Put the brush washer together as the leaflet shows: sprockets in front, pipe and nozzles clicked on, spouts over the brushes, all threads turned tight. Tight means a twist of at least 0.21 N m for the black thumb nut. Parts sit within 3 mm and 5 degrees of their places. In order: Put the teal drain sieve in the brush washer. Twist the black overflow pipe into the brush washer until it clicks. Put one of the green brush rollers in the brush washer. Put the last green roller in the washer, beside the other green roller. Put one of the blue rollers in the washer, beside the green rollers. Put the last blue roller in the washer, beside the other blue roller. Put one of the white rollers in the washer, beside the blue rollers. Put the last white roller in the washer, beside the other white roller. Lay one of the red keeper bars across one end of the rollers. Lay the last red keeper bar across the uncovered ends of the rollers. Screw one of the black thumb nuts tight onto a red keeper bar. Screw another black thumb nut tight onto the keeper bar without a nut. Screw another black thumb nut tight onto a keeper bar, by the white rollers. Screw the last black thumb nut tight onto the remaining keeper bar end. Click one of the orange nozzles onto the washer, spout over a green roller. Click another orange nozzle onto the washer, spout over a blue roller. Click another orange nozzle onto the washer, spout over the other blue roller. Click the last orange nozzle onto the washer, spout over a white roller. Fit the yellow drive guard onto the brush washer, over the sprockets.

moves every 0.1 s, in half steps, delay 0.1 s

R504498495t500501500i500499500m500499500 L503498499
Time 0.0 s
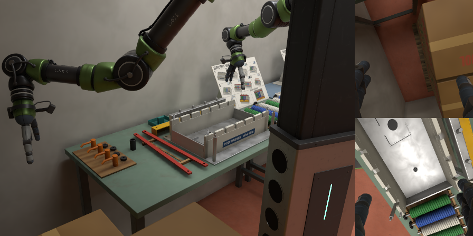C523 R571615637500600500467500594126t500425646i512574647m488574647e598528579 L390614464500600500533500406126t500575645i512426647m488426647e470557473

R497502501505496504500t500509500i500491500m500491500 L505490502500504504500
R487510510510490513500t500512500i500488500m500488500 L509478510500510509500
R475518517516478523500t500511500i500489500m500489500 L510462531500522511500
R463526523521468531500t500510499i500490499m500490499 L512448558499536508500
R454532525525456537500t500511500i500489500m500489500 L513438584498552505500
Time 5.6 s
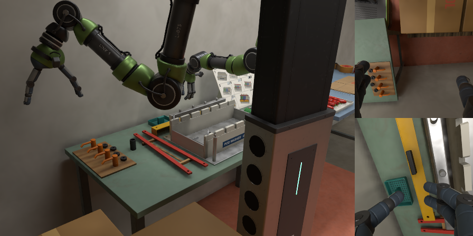C523 R498635653486598516555521419029t500476645i512523647m488523646e574569567 L404577473500600500417500444126t500575645i512426647m488426647e488574481

R504496495 B542512545
B533509536
B524506526
B513503514
hold
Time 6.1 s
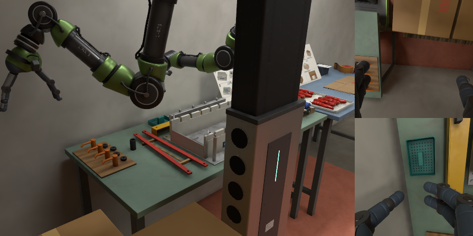C523 R466635654485598514564521426029t500476645i512523647m488523646e553570578 L395577465500600500424500434126t500575645i512426647m488426647e477574482

hold
hold
hold
hold
hold
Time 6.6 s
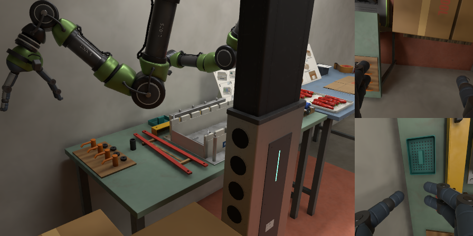C523 R468635654484598514564521426029t500476645i512523647m488523646e553569578 L396577464500600500424500434126t500575645i512426647m488426647e477574482

hold
hold
hold
R505498498 L505498498
R503508499e497508503 L503508499e497510501
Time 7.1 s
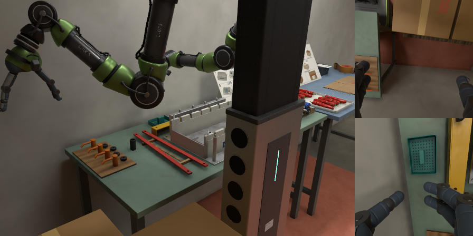C523 R467635654484598514564521426029t500476645i512523647m488523646e553569578 L396577465500600500424500434126t500575645i512426647m488426647e477574483

R502526501e497524503 L502524501e497526501
R499546502e497540503 L502544501e500542500
R502560501e497550503 L502560501e504554500
R502564501e497554503 L503566499e506556501
R503560499e497556501 L503562499e504556502
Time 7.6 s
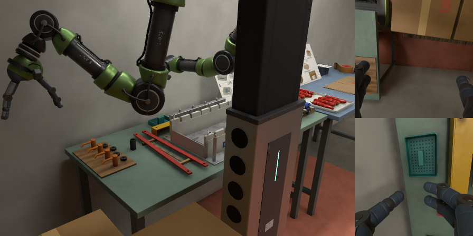C523 R467644654484598514564521426029t500476645i512523647m488523646e552577578 L396586465500600500424500435126t500575645i512426647m488426647e478582483

R503554499e499556502 L504554500e500556500
R503542499e500556500 L504542500e491554500
R503526499e500542500 Le489540500
hold
hold
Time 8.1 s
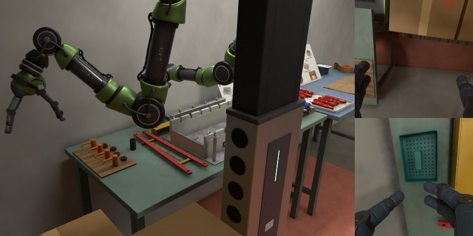C523 R467652654484598514564521426029t500476645i512523647m488523646e553586578 L396594465500600500424500435126t500575645i512426647m488426647e477591483

L503500499
hold
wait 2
R512506512493500495500
R524514524488500488500
R530522535482500481500
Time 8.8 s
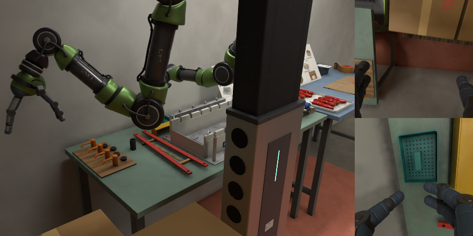C523 R468653655487598512564518425029t500476645i512523647m488523646e552586580 L396594465500600500424500434126t500575645i512426647m488426647e477591483

R532526536481500479500
R527526532483500479500
R523526523486502483500
R514518513
hold
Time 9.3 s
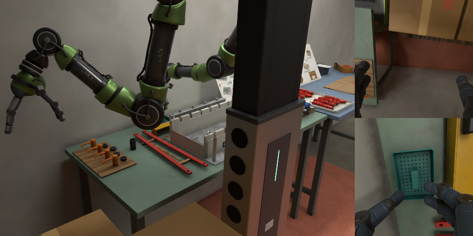C523 R473658661499600501565501424029t500476645i512523647m488523646e545581589 L396594465500600500424500435126t500575645i512426647m488426647e477591483

hold
hold
hold
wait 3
R504498500
hold
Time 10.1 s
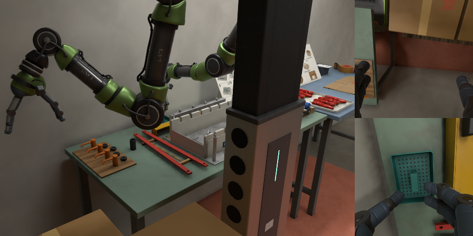C523 R474659661500600500565500424029t500476645i512523647m488523646e545580589 L396594465500600500424500435126t500575645i512426647m488426647e477591483

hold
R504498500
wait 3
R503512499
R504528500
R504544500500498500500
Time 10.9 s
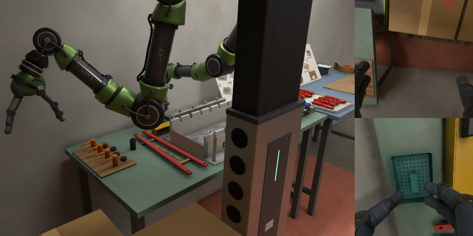C523 R474660661500600500565500424029t500476645i512523647m488523646e545580590 L396594465500600500424500434126t500575645i512426647m488426647e477591483

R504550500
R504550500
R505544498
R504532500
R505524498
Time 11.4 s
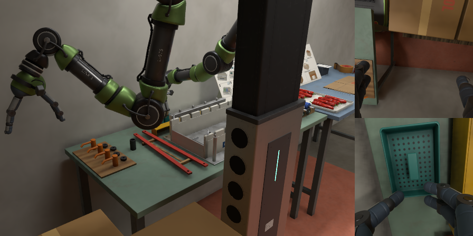C523 R474669661500600500566500424029t500476645i512523647m488523646e542577593 L396594465500600500424500435126t500575645i512426647m488426647e477591483

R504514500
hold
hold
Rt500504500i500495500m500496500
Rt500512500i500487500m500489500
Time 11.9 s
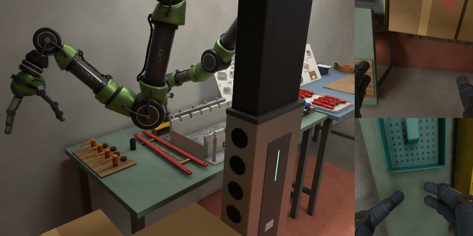C523 R475672661500600500566500424029t500476645i512523647m488523646e541576594 L396594465500600500424500434126t500575645i512426647m488426647e477591483

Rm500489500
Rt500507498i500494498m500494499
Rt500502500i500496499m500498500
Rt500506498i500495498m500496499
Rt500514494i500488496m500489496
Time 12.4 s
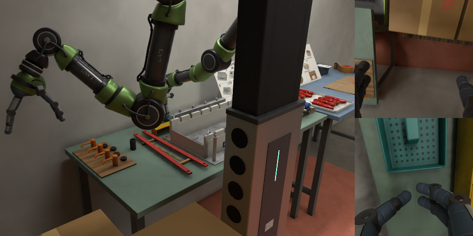C523 R475672661500600500566500424008t500487645i512511646m488513646e541576594 L396594465500600500424500434126t500575645i512426647m488426647e477591483

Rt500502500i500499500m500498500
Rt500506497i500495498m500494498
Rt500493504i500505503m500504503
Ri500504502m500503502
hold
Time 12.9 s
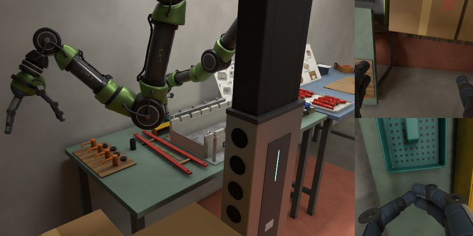C523 R475672661500600500566500424000t500493644i512507645m488508646e541577594 L396594465500600500424500435126t500575645i512426647m488426647e477591483

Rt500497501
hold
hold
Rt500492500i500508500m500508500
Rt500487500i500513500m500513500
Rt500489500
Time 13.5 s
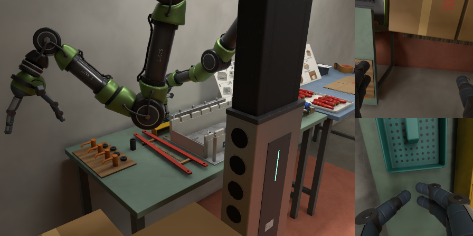C523 R475672661500600500566500424016t500482646i512515646m488515647e541576594 L396594465500600500424500434126t500575645i512426647m488426647e477591483

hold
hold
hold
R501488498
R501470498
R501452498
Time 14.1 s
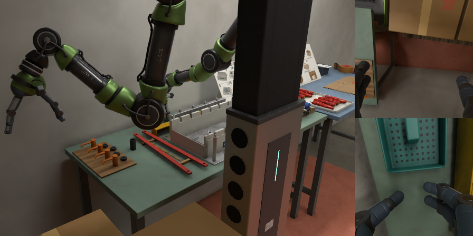C523 R475671661500600500565500424030t500476646i512523647m488523647e542577593 L396594465500600500424500434126t500575645i512426647m488426647e477591483

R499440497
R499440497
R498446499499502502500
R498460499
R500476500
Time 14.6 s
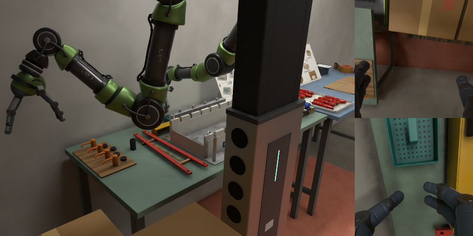C523 R474661661500600500565500424030t500476646i512523647m488523647e545580589 L396594465500600500424500434126t500575645i512426647m488426647e477591483

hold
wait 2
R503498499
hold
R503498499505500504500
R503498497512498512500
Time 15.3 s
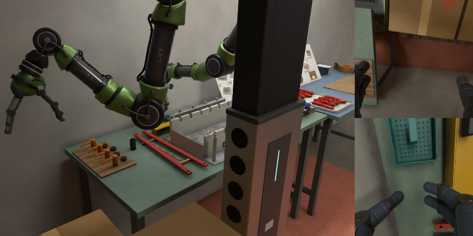C523 R474659661499600500565500424030t500476646i512523647m488523647e546581589 L396594465500600500424500435126t500575645i512426647m488426647e477591483

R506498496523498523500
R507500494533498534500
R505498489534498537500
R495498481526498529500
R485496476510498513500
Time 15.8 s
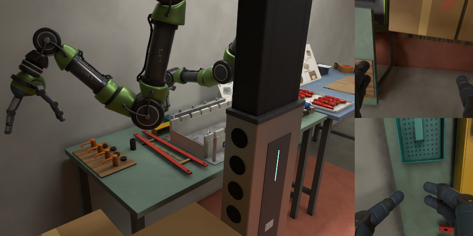C523 R474659661482597517564524427030t500476646i512523647m488523647e556587579 L396594465500600500424500435126t500575645i512426647m488426647e477591483

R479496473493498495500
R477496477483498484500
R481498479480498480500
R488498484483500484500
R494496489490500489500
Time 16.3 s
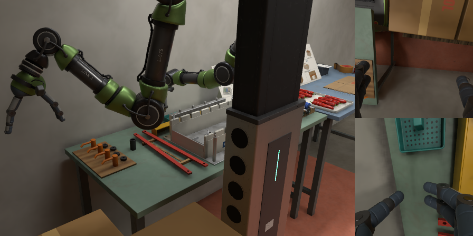C523 R470658656486598512565518427030t500476646i512523647m488523647e551585581 L395594465500600500424500435126t500575645i512426647m488426647e477591483

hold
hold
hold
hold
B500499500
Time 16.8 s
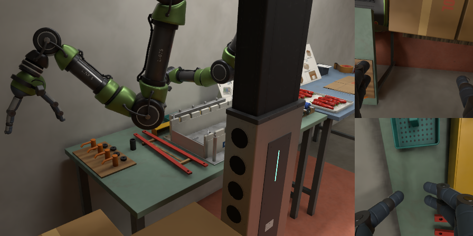C523 R469658655490599509566513426030t500476646i512523647m488523647e550585581 L396594465500600500424500434126t500575645i512426647m488426647e477591483

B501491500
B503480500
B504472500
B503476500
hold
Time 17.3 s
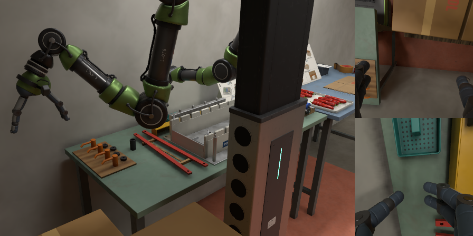C523 R475658661490599509566513426030t500476646i512523647m488523647e556585589 L401594471500600500424500434126t500575645i512426647m488426647e484591490

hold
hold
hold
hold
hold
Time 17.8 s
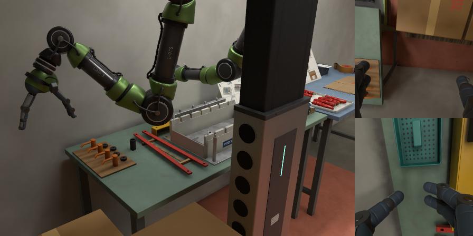C523 R475658661490599509566513426030t500476646i512523647m488523647e556585589 L401594471500600500425500434126t500575645i512426647m488426647e483591490

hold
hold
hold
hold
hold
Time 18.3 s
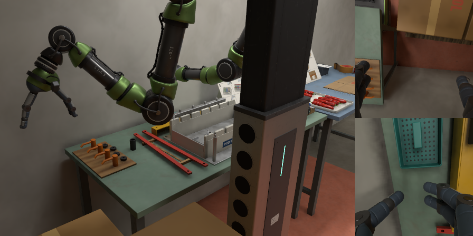C523 R476658663489599508566513426030t500476646i512523647m488523647e557585589 L403594473500600500424500435126t500575645i512426647m488426647e484591490

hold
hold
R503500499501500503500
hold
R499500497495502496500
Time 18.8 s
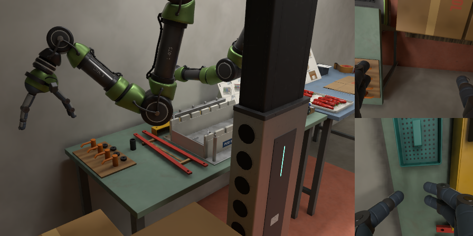C523 R476658662489599509566514426030t500476646i512523647m488523647e557585588 L402594472500600500424500434126t500575645i512426647m488426647e484591490

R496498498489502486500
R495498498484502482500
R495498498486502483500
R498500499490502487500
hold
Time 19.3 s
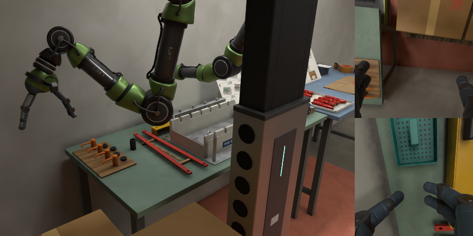C523 R475658662498600502566503424030t500476646i512523647m488523647e551581593 L402594472500600500424500434126t500575645i512426647m488426647e484591490

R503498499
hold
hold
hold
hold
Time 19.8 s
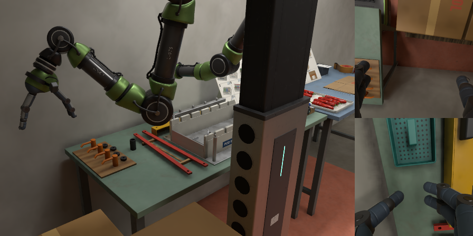C523 R475658661500600500565500424030t500476646i512523647m488523647e550581593 L402594472500600500424500434126t500575645i512426647m488426647e484591490

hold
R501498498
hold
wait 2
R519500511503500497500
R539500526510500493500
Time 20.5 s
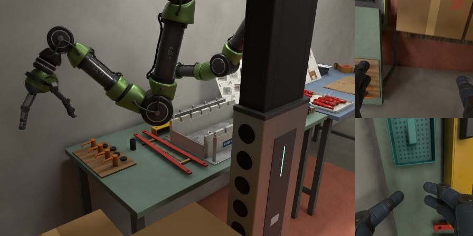C523 R475658661500600501565500424030t500476646i512523647m488523647e550581593 L402594472500600500424500434126t500575645i512426647m488426647e484591490

R560498542519498487500
R572498549526498481500
R573498552529498480500
R571500547528500482500
R559498539522500486500
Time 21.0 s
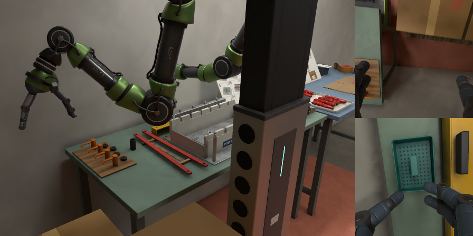C523 R488659671511598516566505425030t500476646i512523647m488523647e555583592 L402594472500600500424500434126t500575645i512426647m488426647e484591490

R547498532516500489500
R530498520
hold
R507498503
hold
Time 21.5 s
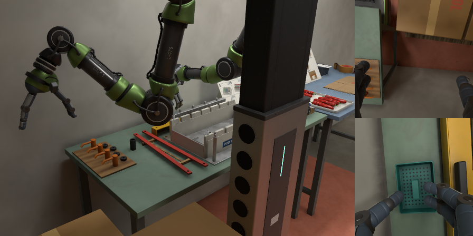C523 R494658675516596523567507426030t500476646i512523647m488523647e557584591 L402594472500600500424500434126t500575645i512426647m488426647e484591490

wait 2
R503514499
R502530501
R500546500
R500552500502502501500
R503552499
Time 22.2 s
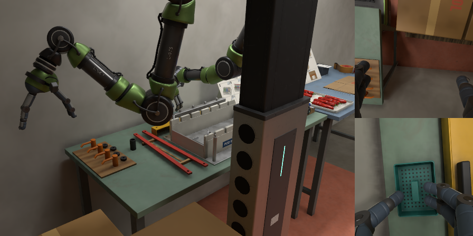C523 R494663676516596523566507426030t500476646i512523647m488523647e555583593 L402594472500600500424500434126t500575645i512426647m488426647e484591490

R503546499
R503534499
R503526497
hold
hold
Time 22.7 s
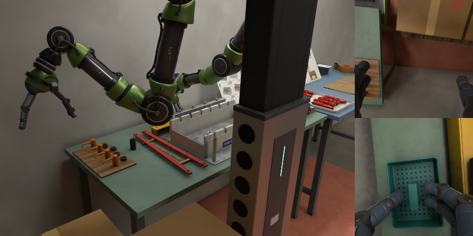C523 R494671676516596523566507425030t500476646i512523647m488523647e553581595 L402594472500600500424500434126t500575645i512426647m488426647e484591490

hold
Rt500504500i500496500m500496500
Rt500512500i500488500m500488500
hold
Rt500508497i500494498m500493498
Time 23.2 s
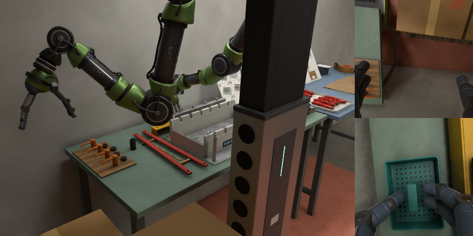C523 R494672675516596523566507425017t500483646i512517647m488517647e553581595 L402594472500600500424500434126t500575645i512426647m488426647e484591490

Rt500518491i500486494m500486494
Rt500518491m500486494
Rt500521489i500483493m500482492
Rt500525486i500479491m500478490
Rt500526485i500478490m500477489
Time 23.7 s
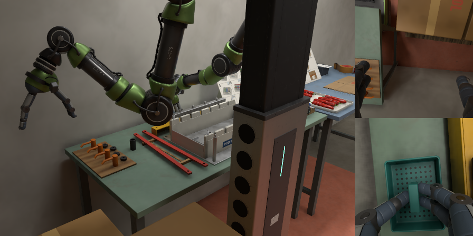C523 R494672675516596523566507425008t500488644i512513646m488513646e553581595 L402594472500600500424500434126t500575645i512426647m488426647e484591490

hold
hold
R503478499502500501500
R503452497505500502500
R507420490511500509500
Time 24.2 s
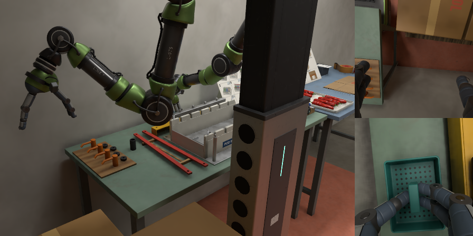C523 R494671675516596524566508425008t500488643i512513646m488513646e554582594 L402594472500600500424500434126t500575645i512426647m488426647e484591490

R512394483518500514500
R520370470524500519500
R530356456528500521500
R542354435526500520500
R553364419521500518500
